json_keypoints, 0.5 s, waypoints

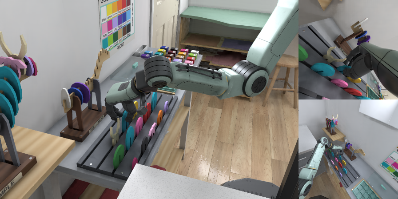R 612 261 59, 1 -35 -94, 99 -10 5, 15, tips 19 39 149, 31 73 150, 8 73 149, -13 49 79. Base. Camera 343 1002 580, 21 -84 -50, -97 -26 3
{"arm": {"points": [610.9, 302.9, 171.6, 595.1, 263.0, 58.2, 629.7, 259.7, 59.9], "thumb": [19.3, 39.2, 148.7], "index": [31.1, 72.9, 150.1], "middle": [8.0, 73.3, 149.5], "ring": [-13.4, 48.5, 79.4]}, "base": [0.0, 0.0, 0.000]}

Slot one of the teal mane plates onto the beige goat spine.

{"arm": {"points": [611.0, 303.4, 171.1, 599.8, 263.3, 57.8, 625.8, 260.9, 59.1], "thumb": [19.3, 44.2, 148.7], "index": [31.1, 67.9, 150.1], "middle": [8.0, 69.3, 149.5], "ring": [-13.4, 48.5, 79.5]}, "base": [0.1, 0.0, 0.000]}
